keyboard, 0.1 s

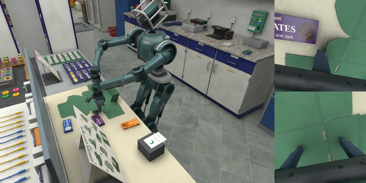R -355 892 1388, 0 100 0, -48 0 88, 100. L -291 878 1114, -3 100 3, -48 -4 88, 0. Base. Camera 906, -1 54 84, 100 1 0

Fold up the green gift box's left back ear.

L> a2 r8 w4 i2 j1 z15
